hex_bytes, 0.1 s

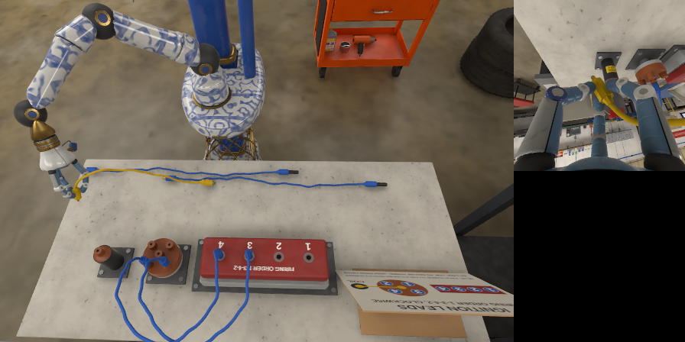R -588 804 432, 18 83 -52, 85 -40 -34, 18, tips 0 -15 146, 18 9 145, -13 8 145. Base. Camera 1014, -3 85 52, 100 3 0

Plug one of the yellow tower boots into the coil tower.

77286684A7E68018E0FAC8008008008008008008068127FD800800800
